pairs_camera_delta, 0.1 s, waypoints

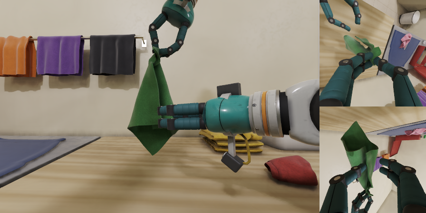R 25 20 292, -71 7 70, -70 1 -72, 30, tips 0 -24 145, 12 23 146, -12 23 147. L -1 -152 368, -46 89 -4, -88 -46 -16, 0, tips 0 9 145, 12 -7 145, -12 -7 145. Base. Head 6 0. Camera 956, 0 -100 0

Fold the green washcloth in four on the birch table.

R: position x=+4 y=-1 z=-4 rotation rx=+0.4 ry=-0.6 rz=+0.5 grip=+1 thumb thumb_x=+0 thumb_y=-1 thumb_z=+0 index index_x=+0 index_y=+1 index_z=+0 middle middle_x=+0 middle_y=+1 middle_z=+0 | L: position x=+1 y=+0 z=+0 rotation rx=+0.0 ry=+0.0 rz=+0.1 thumb thumb_x=+0 thumb_y=-12 thumb_z=-6 index index_x=+0 index_y=+8 index_z=-3 middle middle_x=+0 middle_y=+8 middle_z=-3 | base forward=+0 left=+0 turn_left=+0.0 | head pan=+0.0 tilt=+0.3
